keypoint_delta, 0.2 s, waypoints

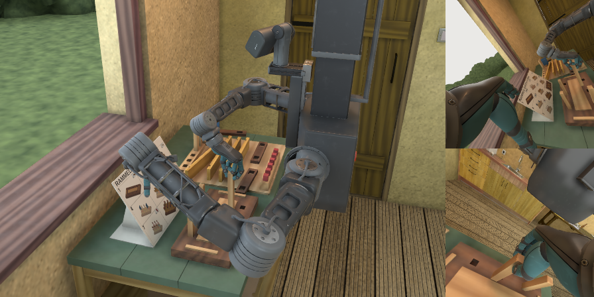R 37 871 1462, 0 100 0, 93 0 -38, 14, tips 15 30 124, 25 59 125, 6 61 125, -10 43 56. L -216 671 1111, -6 97 25, 22 26 -94, 96, tips 15 12 123, 21 -106 124, 4 -106 125, -13 -107 122. Base. Camera 1104, 0 46 89, 100 0 0

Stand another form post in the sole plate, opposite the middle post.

R511509470511501492487501505t504523492i497487495m499490496r500500500 L500500500500500501500500500 B500500500
